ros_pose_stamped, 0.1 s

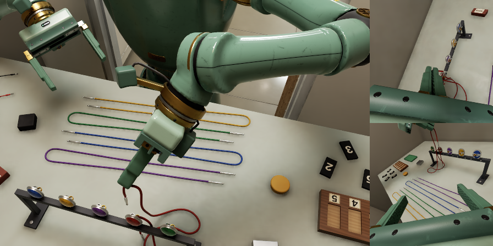R 462 -26 190, 41 80 -45, 85 -51 -13, 110. L 663 216 244, 65 -34 -68, -76 -24 -60, 3. Camera 843 385 699, -54 -23 -81, -39 92 0
right_pose: {position: {x: 0.4624, y: -0.0259, z: 0.1905}, orientation: {x: -0.754, y: -0.392, z: -0.428, w: 0.307}}
right_gripper: {position: 0.1100}
left_pose: {position: {x: 0.6632, y: 0.2164, z: 0.2441}, orientation: {x: -0.685, y: 0.609, z: -0.388, w: 0.094}}
left_gripper: {position: 0.0026}

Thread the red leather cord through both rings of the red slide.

right_pose: {position: {x: 0.4625, y: -0.0258, z: 0.1904}, orientation: {x: -0.754, y: -0.392, z: -0.428, w: 0.307}}
left_pose: {position: {x: 0.6631, y: 0.2163, z: 0.2440}, orientation: {x: -0.686, y: 0.609, z: -0.388, w: 0.094}}
left_gripper: {position: 0.0036}
